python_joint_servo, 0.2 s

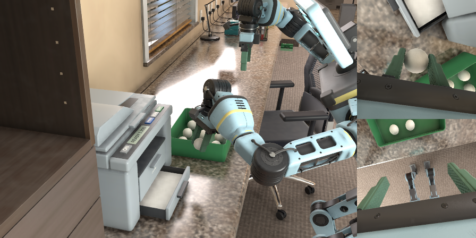R joints 161 14 -92 74 -57 105 -116, 496 -48 354, 0 0 -100, 0 -100 0, 110. L joints 108 36 -55 95 63 -111 94, 603 246 139, 25 9 -96, 72 -68 12, 41. Torso joints 299. Camera 340 1394 791, 25 -87 -43, -96 -28 0
right.servo_j([2.802, 0.237, -1.609, 1.294, -0.992, 1.838, -2.017])
right.gripper.move(0.110)
left.servo_j([1.891, 0.634, -0.960, 1.661, 1.099, -1.935, 1.637])
left.gripper.move(0.041)
torso.move(0.299)

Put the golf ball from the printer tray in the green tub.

right.servo_j([2.802, 0.237, -1.609, 1.295, -0.992, 1.837, -2.016])
left.servo_j([1.977, 0.571, -1.063, 1.570, 1.179, -1.908, 1.828])
left.gripper.move(0.030)
